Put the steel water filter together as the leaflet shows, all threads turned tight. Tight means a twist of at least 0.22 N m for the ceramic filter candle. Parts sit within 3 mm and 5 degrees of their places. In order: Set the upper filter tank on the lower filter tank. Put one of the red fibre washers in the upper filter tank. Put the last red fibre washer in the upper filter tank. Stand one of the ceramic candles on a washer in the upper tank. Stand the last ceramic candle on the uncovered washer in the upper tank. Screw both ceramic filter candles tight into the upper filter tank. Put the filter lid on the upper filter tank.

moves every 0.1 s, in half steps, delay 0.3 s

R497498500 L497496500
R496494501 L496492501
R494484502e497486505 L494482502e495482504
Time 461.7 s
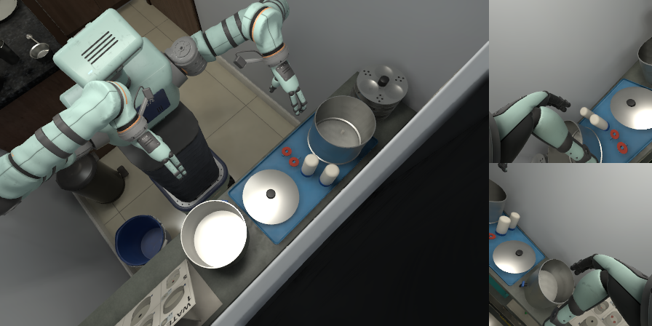C568 R441652316500600500570500428081t513490603i518589604m503590605e366617287 L514654360501600500431500572080t513510603i518411604m503410605e507650439

R494470502499500498500e492470509 L494470502499500498500e491466508
R494458505e490458510 L494458505e489456509
R494454505e492454512 L494452505e489450506
R496446501e490452513 L496446501e490446500
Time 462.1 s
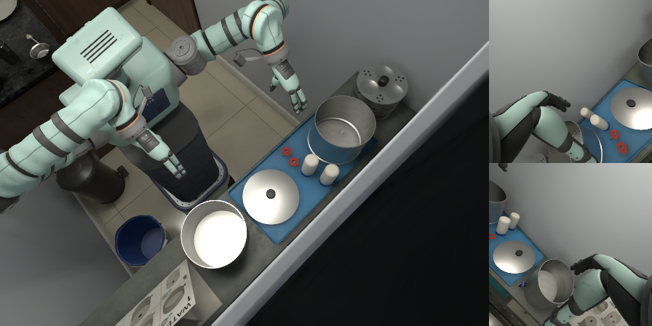C568 R441649316500600500570500428081t513490603i518589604m503590605e365616288 L514652360500600500431500572080t513510603i518411604m503410605e506648440

R499446498e490452513 L496446498e490448498
R497454497e492456512 L497452497e492452499
R499460498e492460509 L499456498e493456501
R497462500e495462507 L497460500e494460502
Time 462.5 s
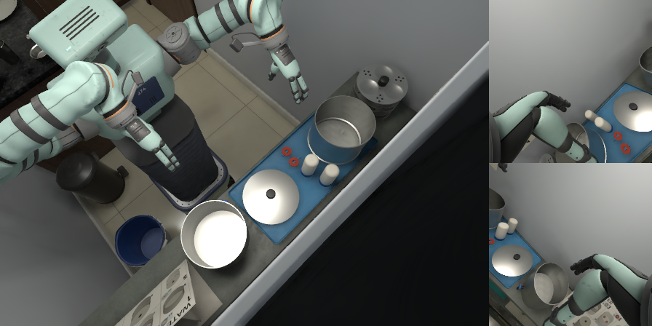C568 R440638317500600500570499428081t513490603i518589604m503590605e363606291 L514641361501600500431501572080t513510603i518411604m503410605e503637441

R496458501e495460507 L496460501e494460502
R497456500e495458509 L496458501e494458502
R497460500e496460508 L498460501e493458501
R497460500e495460507 L499458498e494458499
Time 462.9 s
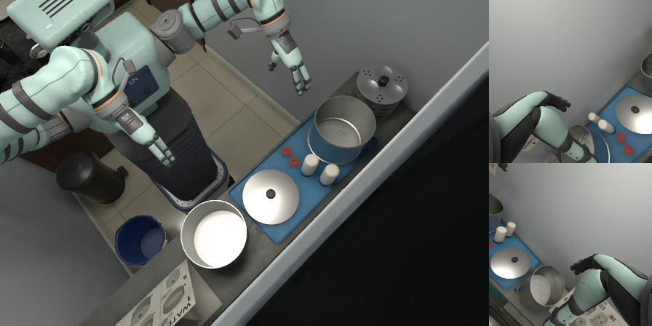C568 R440630317500600500570500428081t513490603i518589604m503590605e361596294 L514632360501600500431501572080t513510603i518411604m503410605e501626442

R499458498e496458508 L499456498e494458499
R499458498e498460507 L497458500e494458499
R497460500e497462505 L497460500e494460499
R497462500e497462505 L497462500e494460499
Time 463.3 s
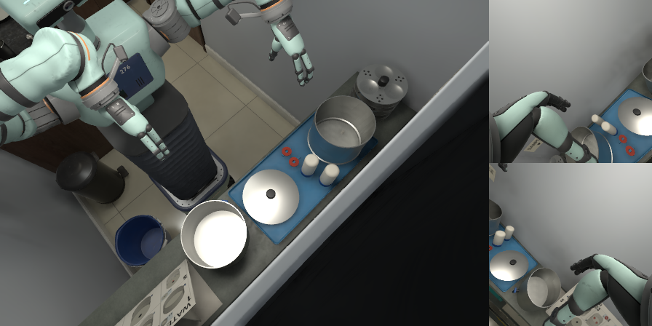C568 R441621317500600500570500428081t513490603i518589604m503590605e359586296 L514623360501600500431501572080t513510603i518411604m503410605e500617442

R497464500e498462504 L497464500e496462501
R497462500e498460504 L497462500e497460500
R497458500e498458504 L497456500e496456498
R497462500e498460504 L499460498e496456498
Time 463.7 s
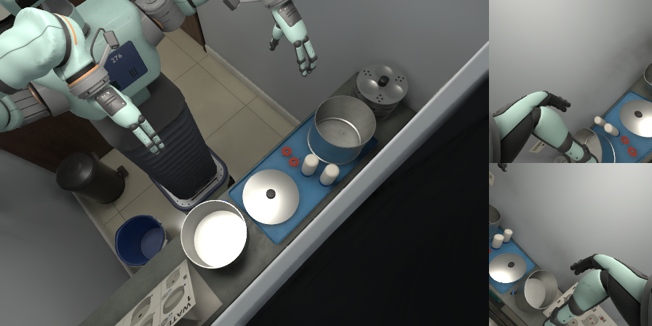C568 R441612317500600500570500428081t513490603i518589604m503590605e358577298 L514615360501600500431501572080t513510603i518411604m503410605e498607443

R499470498e498464501 L499470498e497462502
R499480498e500474500 L497480500e498472501
Re502488499
L497498500
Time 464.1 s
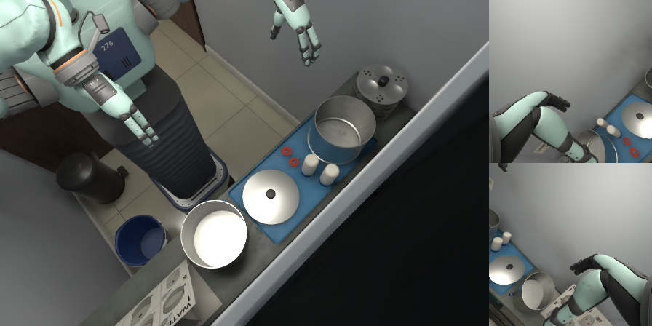C568 R441604317500600500570500428081t513490603i518589604m503590605e358568299 L514607360501600500431501572080t513510603i518411604m503410605e497598443

hold
hold
hold
hold
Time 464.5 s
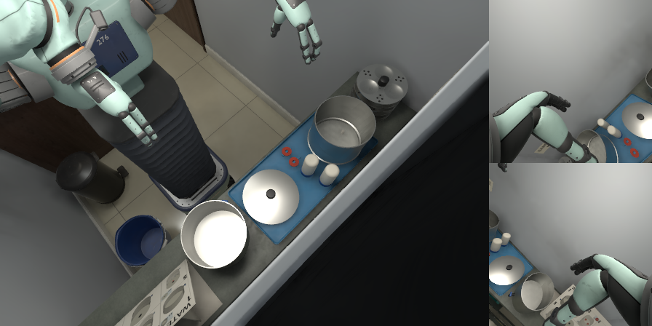C568 R441603316500600500570500428081t513490603i518589604m503590605e358565299 L515606360501600500431501572080t513510603i518411604m503410605e497594444

R495498504503500500500
R496504508507500502500e501500502
R498510517512502503500e504498505
R498516527520504502500e505496506
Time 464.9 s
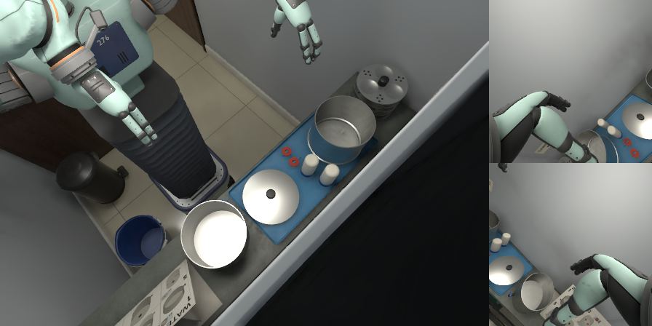C568 R441603317500600500570500428081t513490603i518589604m503590605e358565299 L514606360501600500431501572080t513510603i518411604m503410605e497594444

R499520537527504504500e508496507
R498524548533506507500e509494508
R499526557541512506500e510494510
R500526564548518505500e512494511
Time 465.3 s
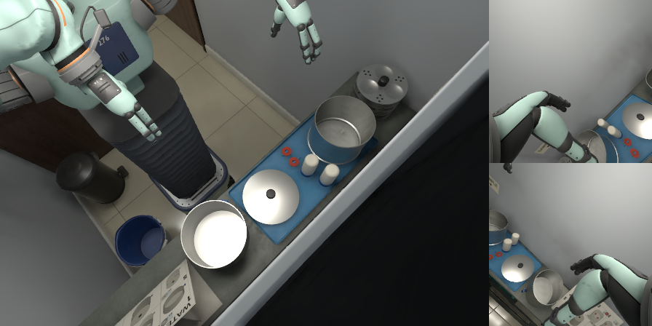C568 R442607321498599512568510428081t513490603i518589604m503590605e358564300 L515606360501600500431501572080t513510603i518411604m503410605e497595444

R502524570555522507500e513494513
R505516573559528509500e514492514
R510508574563538511500e515490516
R517500573568548512500e514490517
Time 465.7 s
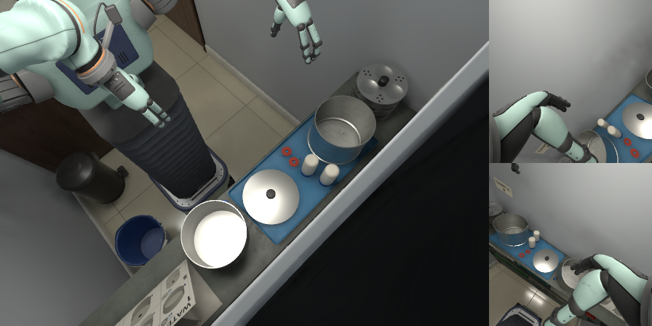C568 R442613336496590543559537429081t513490603i518589604m503590605e361563302 L515606360501600500431501572080t513510603i518411604m503410605e497595444

R528492567571558512500e515492519
R544490562576572518500e524496517
R564494554585590529500e537504514
R578506540592606542500e546512512
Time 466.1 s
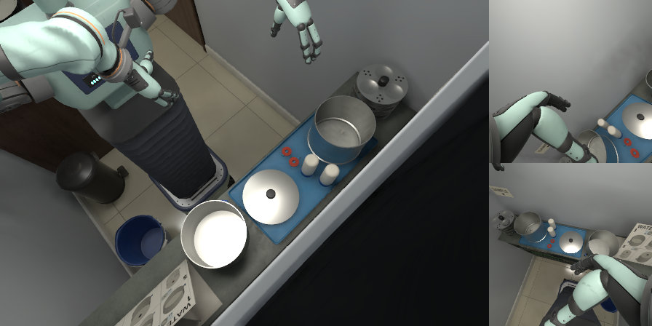C568 R447614353510559580534574441081t513490603i518589604m503590605e364560306 L515606360501600500431501572080t513510603i518411604m503410605e497594444

R585518519595616552500e550518511
R584530497596620559500e550518514
R577546477594622563500
R562564463591622566500
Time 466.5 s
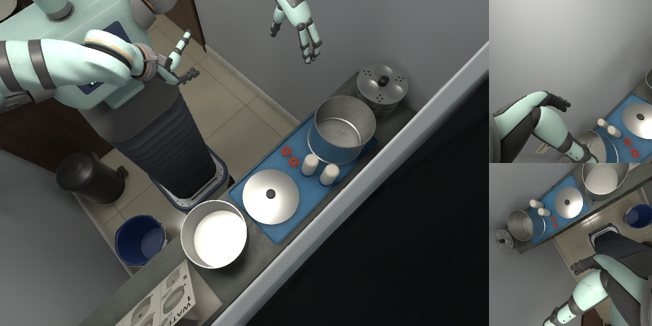C568 R464613363562514578484599494081t513490603i518589604m503590605e371561310 L514606360501600500431501572080t513510603i518411604m503410605e497594444

R545580451587624567500
R527592445582624565500
R510598446575622558500
R495604443565620553500
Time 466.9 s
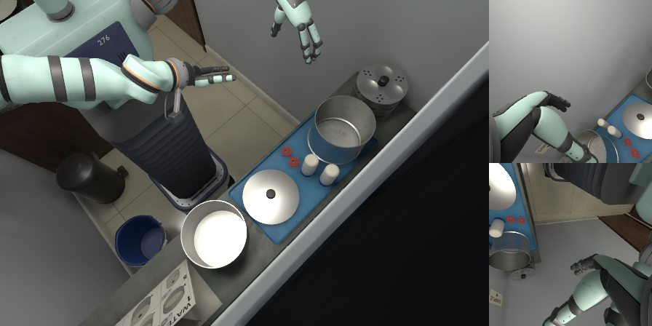C568 R481626355597524509478559577081t513490603i518589604m503590605e382565313 L515606360501600500431501572080t513510603i518411604m503410605e497594444

R481604444553618547500
R466598451542612543500e539530517
R450590460534604539500e535530515
R442580472526594536500e531530513
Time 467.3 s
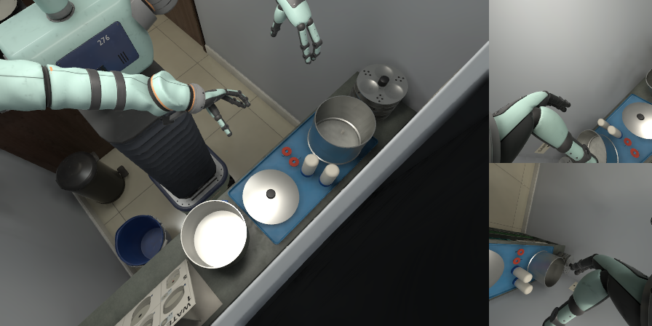C568 R482650341557571458546515588081t513490603i518589604m503590605e391571316 L515606360501600500431501572080t513510603i518411604m503410605e497594444

R441568481518584532500e528528513
R444556488511572527500e524526511
R449542494507558522500e519522508
R456530497504544517500e515520506
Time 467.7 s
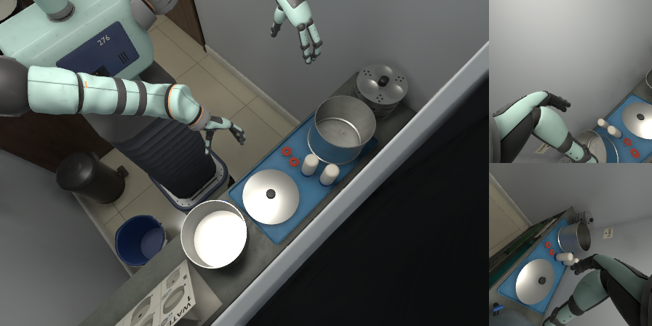C568 R471670333498590456591519537081t513490603i518589604m503590605e398577319 L515606360501600500431501572080t513510603i518411604m503410605e497594444

R466520499501532514500e511514504
R477512500502520509500e508512501
R488504502501510504500e506508501
hold
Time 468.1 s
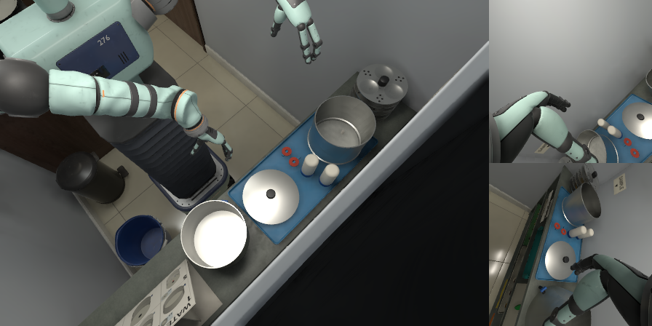C568 R460679332468589468594533499081t513490603i518589604m503590605e402581321 L515606360501600500431501572080t513510603i518411604m503410605e497594444

hold
hold
R497496500
hold
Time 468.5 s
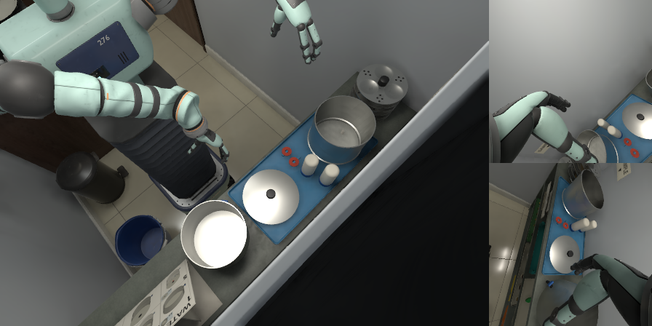C568 R458680332463588471593537493081t513490603i518589604m503590605e403583321 L515606360501600500431501572080t513510603i518411604m503410605e497594444

R494494499
R494492499
hold
hold
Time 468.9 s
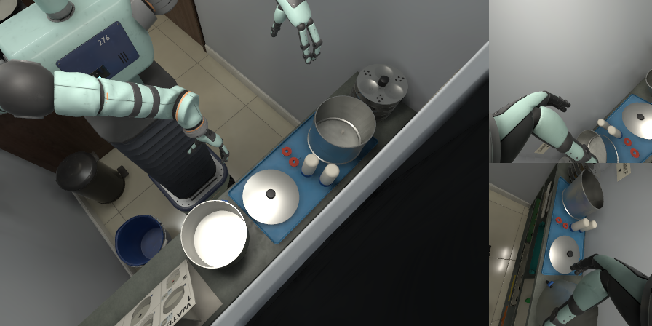C568 R458680332463588470593537493081t513490603i518589604m503590605e403583321 L515606360501600500431501572080t513510603i518411604m503410605e497594444

hold
B501502500
B505509500
B511520500
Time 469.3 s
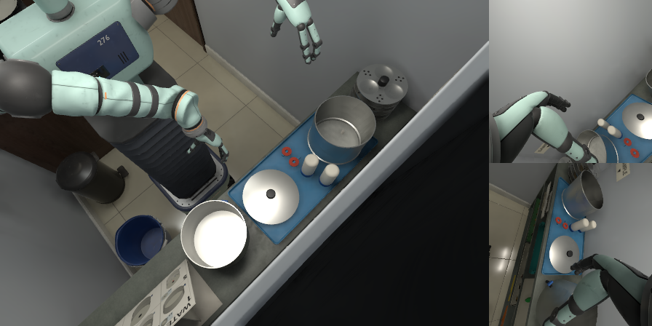C568 R458680332463588470593536493081t513490603i518589604m503590605e403582321 L515606360501600500431501572080t513510603i518411604m503410605e497594444

L507500502501500502500 B517531501
B522541501
B526548501
B529552501
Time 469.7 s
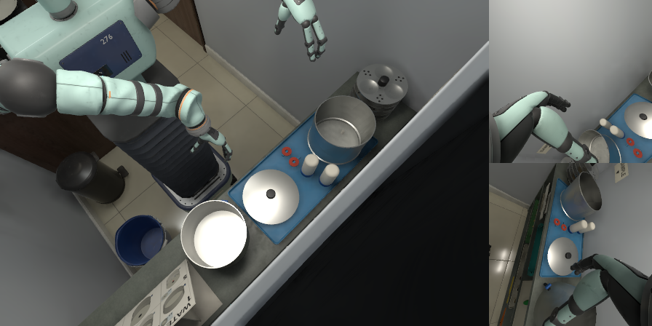C568 R462679333464589471593536493081t513490603i518589604m503590605e408582322 L518605361502600500431501572080t513510603i518411604m503410605e502594445

B530555501
B530555500
B529552500
B526547501
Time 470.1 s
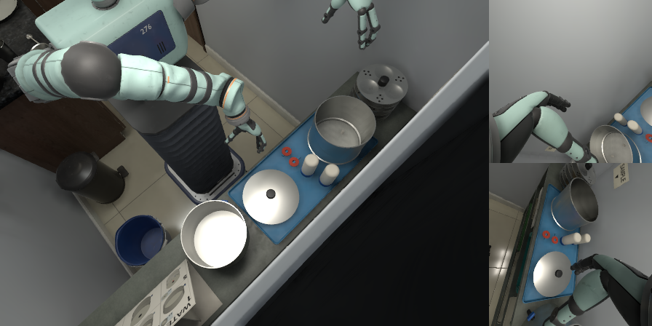C568 R488680341463588470593537493081t513490603i518589604m503590605e430583328 L546606369500600500430500572080t513510603i518411604m503410605e524594451

B522540501
B517531501
B511521500
B505510500
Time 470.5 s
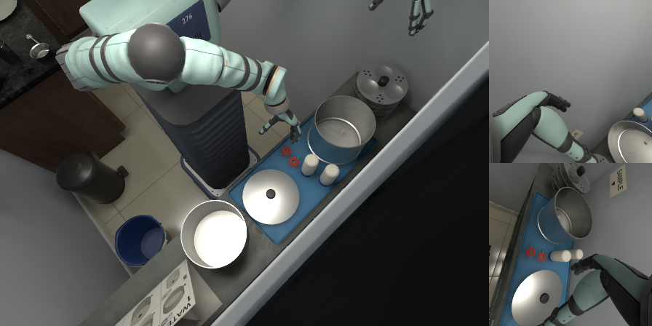C568 R513680348463588470593537493081t513490603i518589604m503590605e455582335 L570606376500600500430500572080t513510603i518411604m503410605e548594458

hold
hold
hold
hold
